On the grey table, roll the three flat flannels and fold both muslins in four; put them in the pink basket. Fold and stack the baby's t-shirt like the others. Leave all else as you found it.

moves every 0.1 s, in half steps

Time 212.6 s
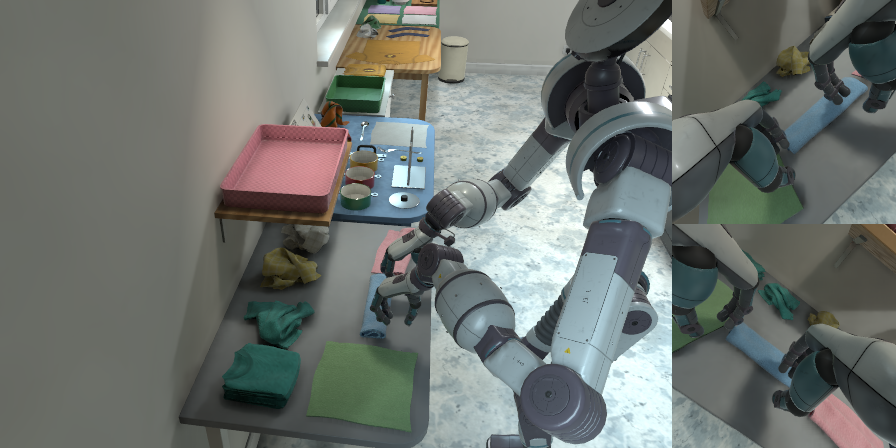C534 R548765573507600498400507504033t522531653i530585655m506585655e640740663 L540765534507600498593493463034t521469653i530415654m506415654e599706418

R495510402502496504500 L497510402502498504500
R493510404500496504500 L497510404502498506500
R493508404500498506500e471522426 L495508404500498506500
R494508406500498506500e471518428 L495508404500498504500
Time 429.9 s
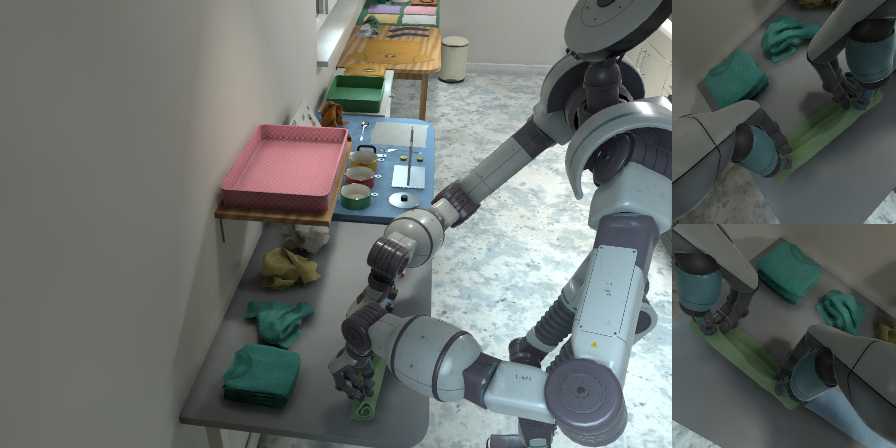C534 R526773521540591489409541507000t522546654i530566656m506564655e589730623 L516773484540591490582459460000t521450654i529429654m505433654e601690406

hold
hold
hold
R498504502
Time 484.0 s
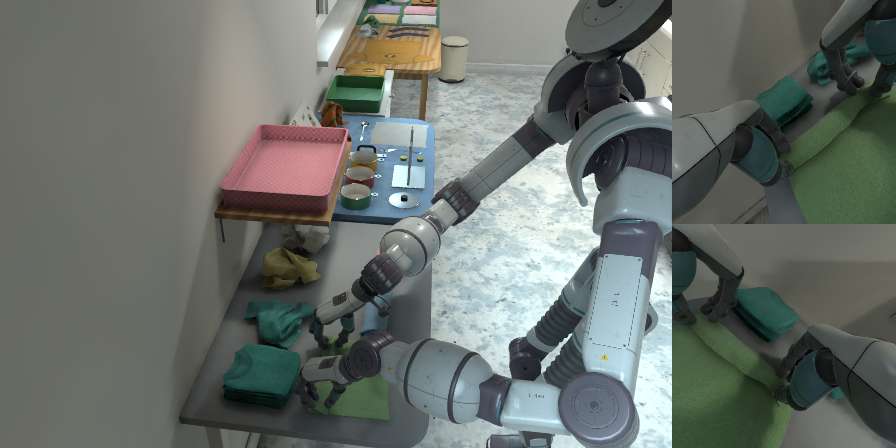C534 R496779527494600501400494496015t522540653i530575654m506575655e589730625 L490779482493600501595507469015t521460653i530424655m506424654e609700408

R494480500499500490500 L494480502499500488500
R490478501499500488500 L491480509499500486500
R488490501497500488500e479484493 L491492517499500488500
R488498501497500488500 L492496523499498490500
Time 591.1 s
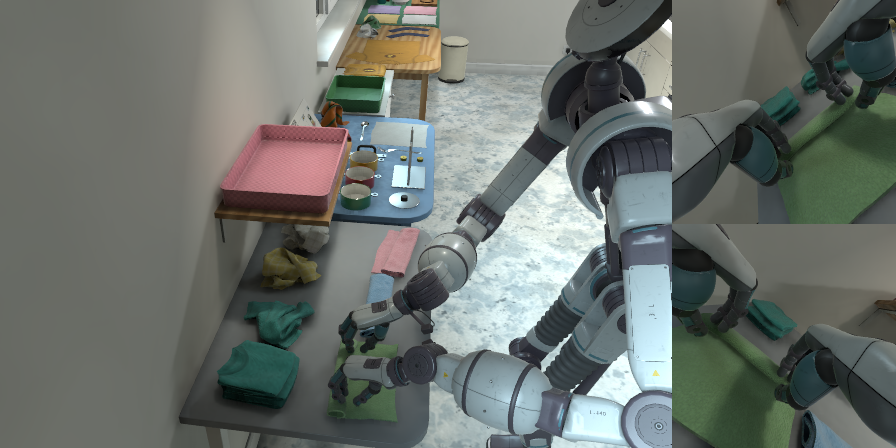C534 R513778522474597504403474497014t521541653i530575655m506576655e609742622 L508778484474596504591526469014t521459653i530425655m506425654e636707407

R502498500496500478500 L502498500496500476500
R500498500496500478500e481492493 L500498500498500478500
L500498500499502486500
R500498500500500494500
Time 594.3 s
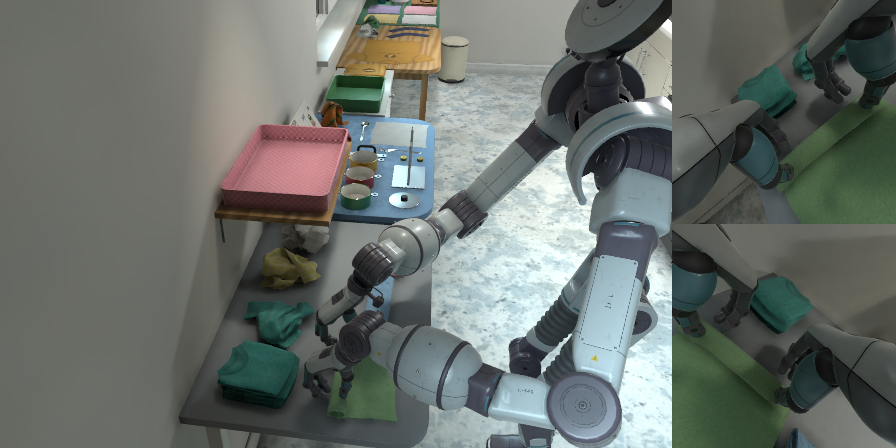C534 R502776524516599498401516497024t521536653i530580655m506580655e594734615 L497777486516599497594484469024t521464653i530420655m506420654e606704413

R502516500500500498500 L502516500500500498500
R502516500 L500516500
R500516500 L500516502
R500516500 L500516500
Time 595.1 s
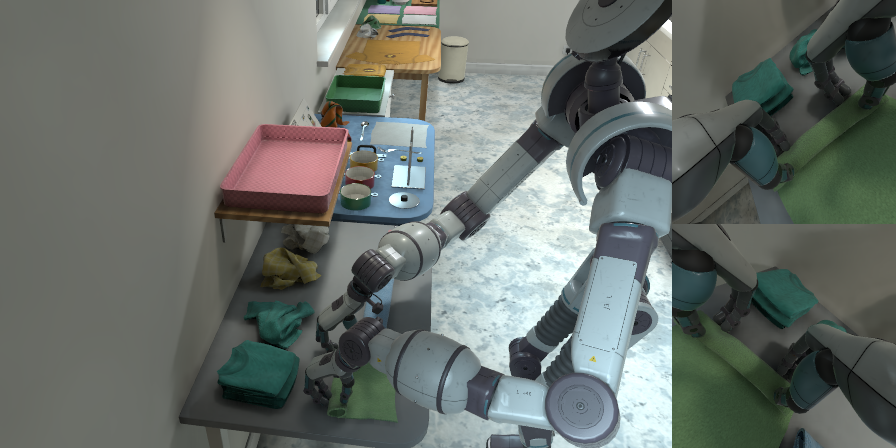C534 R503781524517599498401516497024t521536653i530580655m506580655e595735614 L497781486517599497593483469024t521464653i530420655m506420654e606706414

hold
hold
Rt500502500i500497500m500498500 Lt500499500i500502500m500502500
Rt500505500i500494500m500495500 Lt500495500i500505500m500505500
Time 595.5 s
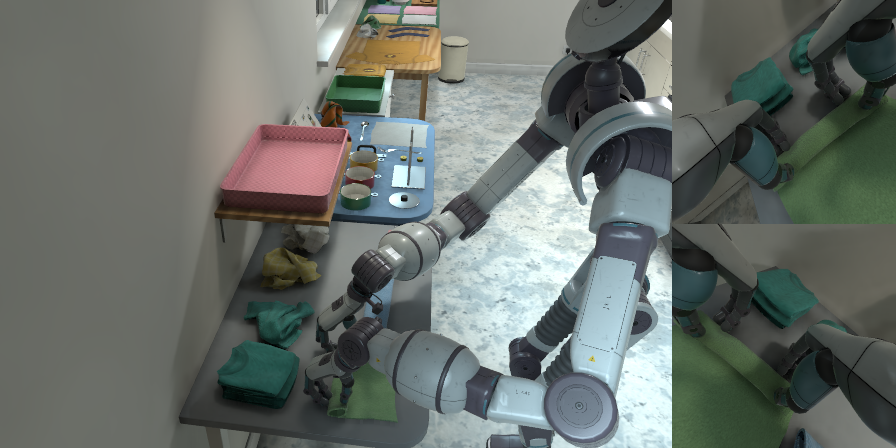C534 R503781524517599498401517497023t521536653i530580655m506580655e595735614 L497781486518598497593483469023t521464653i530421655m506420654e606706414

Ri500493500m500495500
Rt500505500i500493500m500495500 Li500505500m500505500
Rt500504500i500493499m500495500 Lt500496500i500505500m500505500
Rt500505500i500493499m500495500 Lt500495500i500505500m500505500
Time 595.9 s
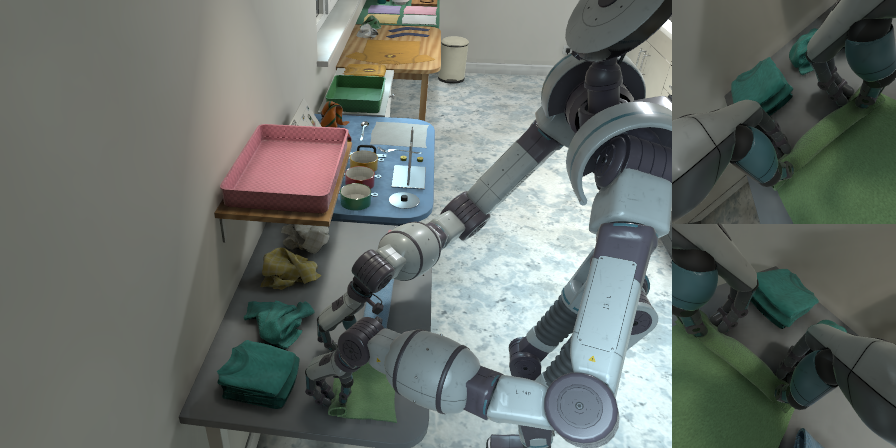C534 R503781524517599498401516497010t521541653i530571655m506573655e595735614 L498782486518598497593483469013t521460653i530427655m506426655e606706414

Rt500505500i500494500m500494500 Lt500495500i500506500m500506500
Rt500505500i500495500m500494500 Lt500494500i500506500m500506500
Rt500506499i500494499m500494499 Lt500493499i500507499m500506499
R500500500500500498500t500507500i500494499m500494500 Lt500497499i500507499m500506499
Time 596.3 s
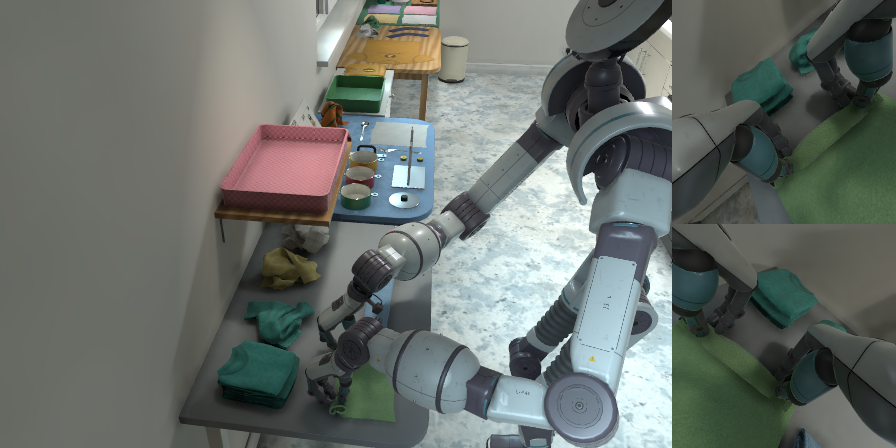C534 R503781524516599498401516497001t521545654i530566655m506567655e595735614 L498781486518598497593482469004t522457654i530433655m506433655e606706414

Rt500503500m500494500 Li500507499m500506499
Rt500505498m500498499 Lm500506499
Rt501511497i499492497m500496498 Lt500492499i499503499m500501499
R500502500t501515496i499490497m500495498 Lt500488497i499505498m500502498
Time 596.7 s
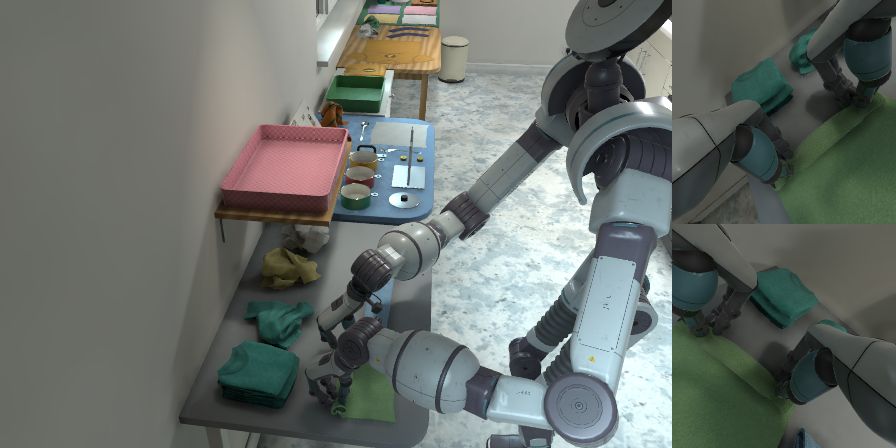C534 R503781524517598498402517497000t521545654i531564655m506564655e595735614 L497781486518598497593483469002t522459654i530437655m506436655e606706414

Rt501515496 L500502498t501485496i499506497m500503498
hold
Rm501496498
hold
hold
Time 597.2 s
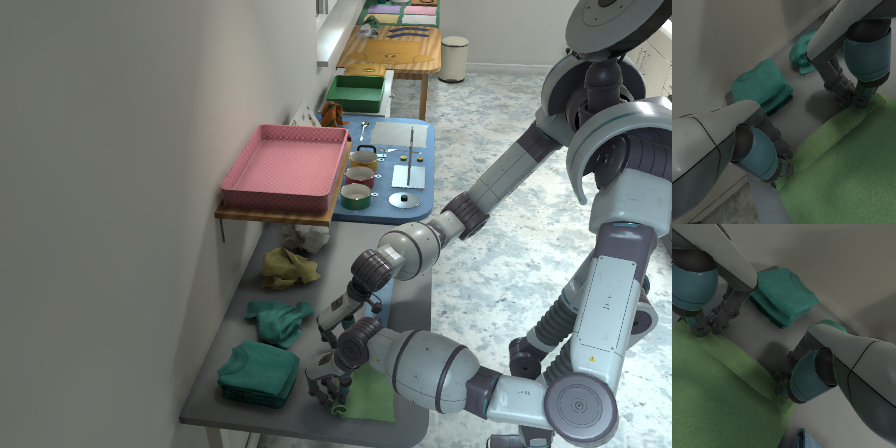C534 R503781524517598498402517497000t521545655i531563655m506563655e595735614 L497781486518598498593482469001t521458654i529438655m506436654e606706414

R504494500501500510500 L502496498501500510500
R508488497501500520500 L506490498501500520500
R510484497504500526500 L510486497504500526500
R510482499504500526500 L512484499504500528500
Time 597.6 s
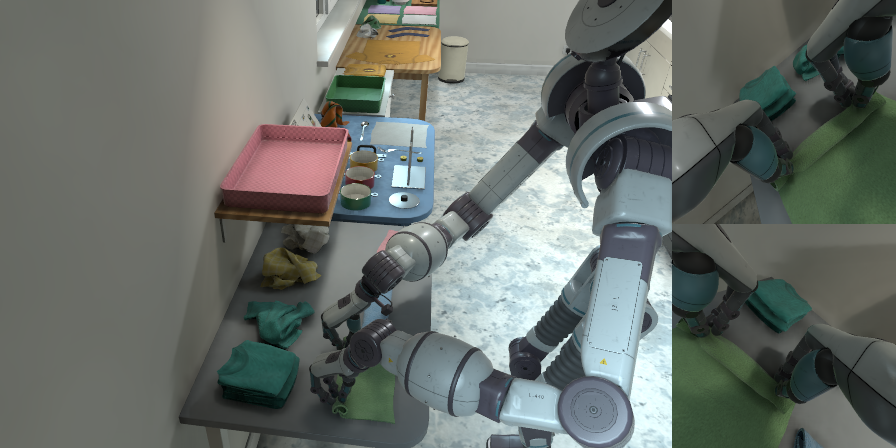C534 R503778524504600499400504498000t521545655i531563655m506563655e598737616 L498779486505600499595495469000t521458654i529438655m506437654e611706412

R514486499506500530500 L514486497504500530500
R518492497506500534500e530514526 L518490497504500534500
R522492496506500536500 L522490496507500538500
R524492496504500536500 L526490498507500538500
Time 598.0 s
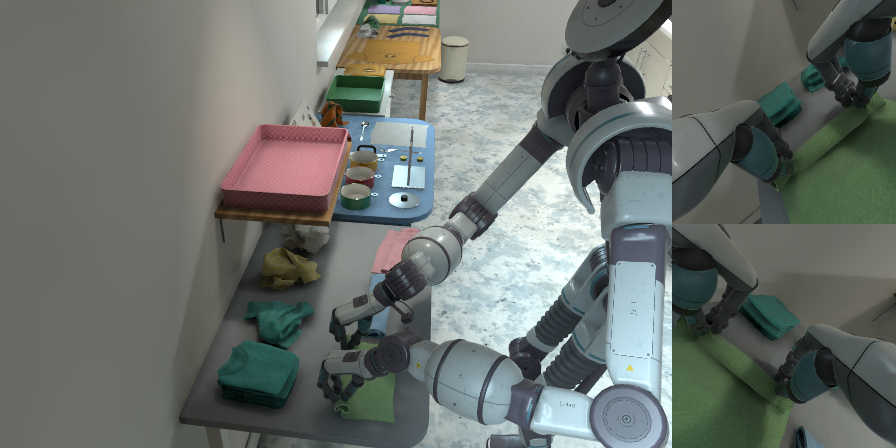C534 R506776524481598503402482497000t521545655i531564655m506563655e603739621 L501776485481598503593519469000t521458654i529438655m506437654e624706408

R526492496504498534500 L526494498504500534500e580524502
R526496496504498530500 L526496496504500528500e577528511
R524498496504500526500 L524496496504500526500e577534519
R524498496504500524500 L526500496504500526500e582542528
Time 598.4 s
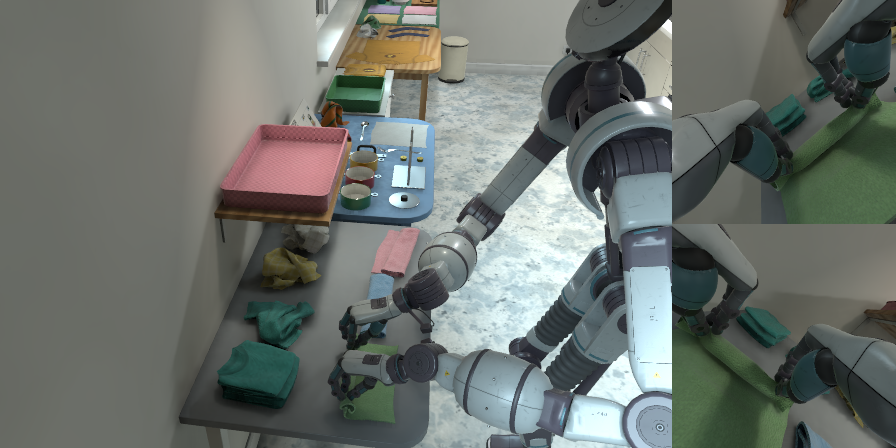C534 R510774523462592505407462496000t521546654i531564655m506563655e610742624 L505775485463593506588537470000t521458654i529438655m506437654e639711409

R526502496506500524500 L526502496502500524500e583546536
R524502496506500524500 L526502496502500524500
R524502496504500522500 L524504496504500524500
R524504496503500520500 L524506496504500522500
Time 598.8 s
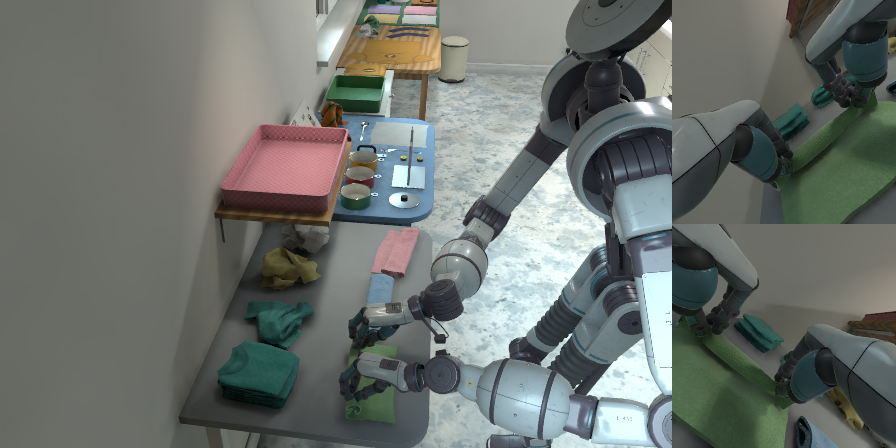C534 R515774523448585508414449495000t521546654i531564655m506563655e615745625 L509775484448585508581552471000t521457654i529438655m506437654e655720417

R516504497501500514500 L516504497501500514500
hold
hold
hold
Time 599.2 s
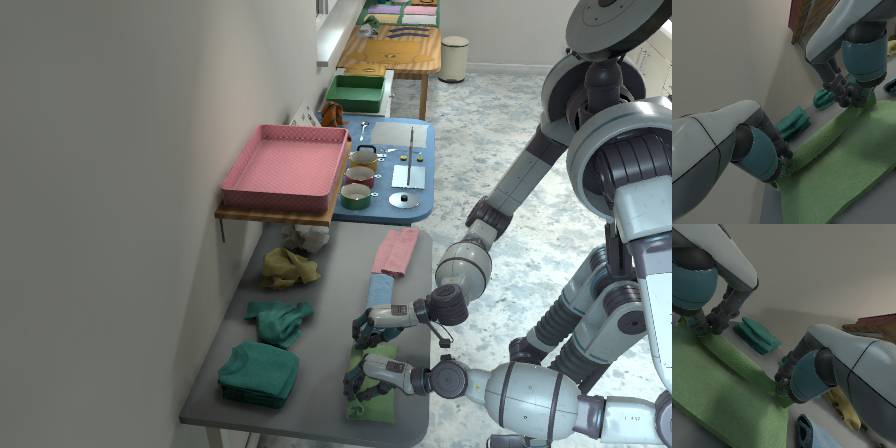C534 R516774522445583508417445495000t521546654i531564655m506563656e617746626 L510775484445583508578555471000t521457654i529438655m506437654e662723422

hold
hold
hold
R500500502 L502500500
hold
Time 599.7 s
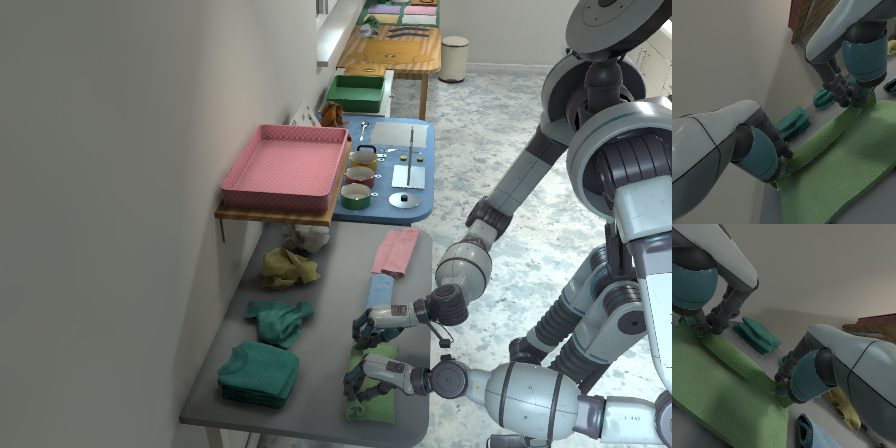C534 R516774522445583508417445495000t521546654i531564655m506563656e617746626 L510775484445583508578555471000t521457654i529438655m506437654e662723422

hold
hold
R508502499502500506500e500500502 L508502499500500506500
R518504497503500510500e506502504 L516504497503500510500
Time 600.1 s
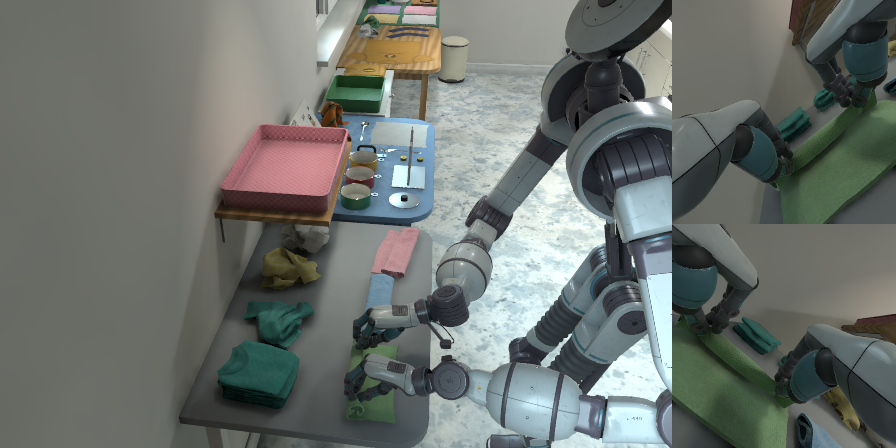C534 R517775522443582509418443494000t521546654i531564655m506563656e617745626 L511775484443582508577557471000t521457654i529438655m506437654e663724423

R524506496503500512500 L524506496503500512500
R522504496501500512500 L522502496501500512500
R518508497501500510500 L520508499501500510500
R514508499501500508500 L516508497
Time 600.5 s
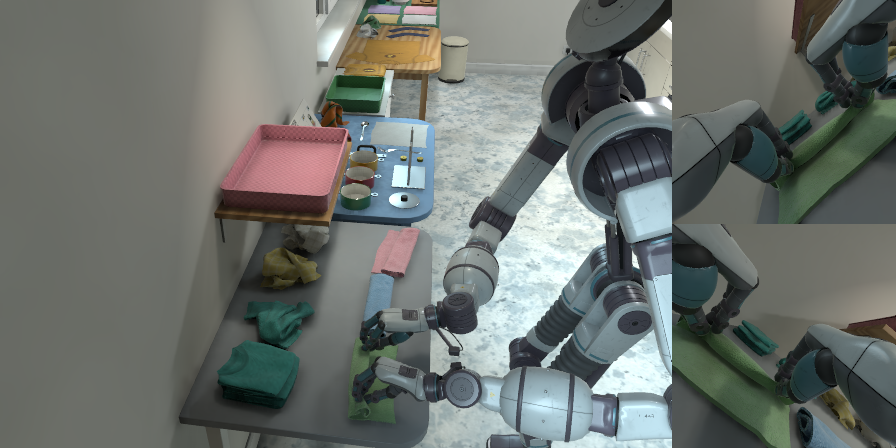C534 R521776522437577509422437494000t521546654i531564655m506563656e620747626 L515776483437577509573563472000t521457654i529438655m506437654e672728430

R514506499502500506500 L514508497500500506500
R514506497 L514506497
R512506497500500496500 L510506499500500496500
R508504499497502488500 L506502500499500488500
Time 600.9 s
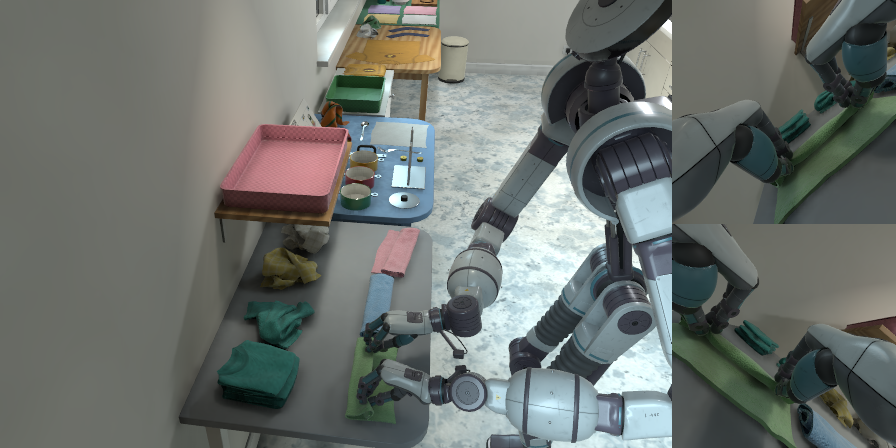C534 R523777521437577509422437494000t521546654i531564655m506563656e622747626 L518777483437577509573562472000t521457654i529438655m506437654e676729432

R504502500497502484500 L504500500499500484500
R504502498497500482500 L504502498497500482500
R504500500497500480500e492498501 L504502500497500480500
R504500500496500478500 L502498500497500480500
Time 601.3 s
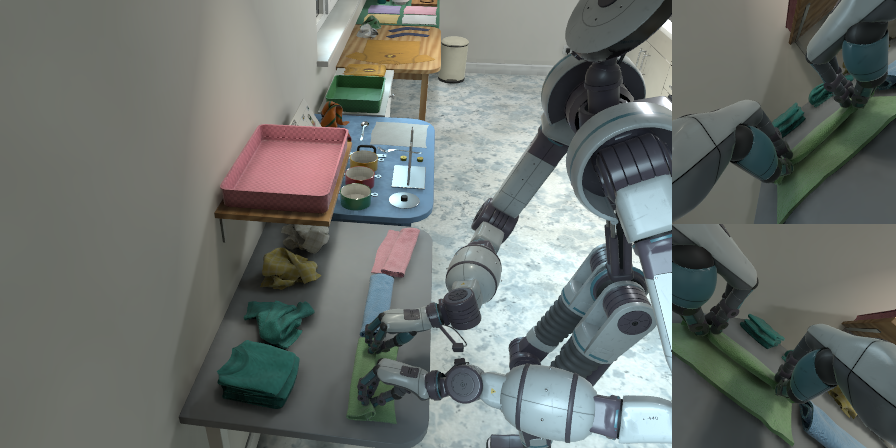C534 R524777521448585508415448496000t521546654i531564655m506563655e622748626 L519778483448585508580552471000t521457654i529438655m506437654e670722422

R502500500498500478500 L502500500496500478500
R502500500498500478500 L500500500496500478500
R500498500497500486500
L500500500500500494500
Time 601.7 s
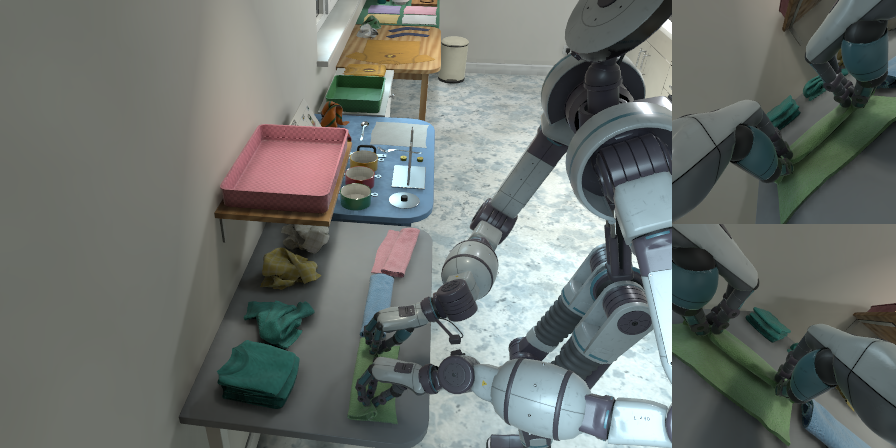C534 R525778521458591506409458496000t521546654i531563655m506563655e621747625 L520778483458590506586542470000t521458654i529438655m506437654e661714413

hold
hold
hold
Ri499492497m500497498 Li500505498
Rt501508497i499497498m500502498 Lt501491498i500499500m500497500
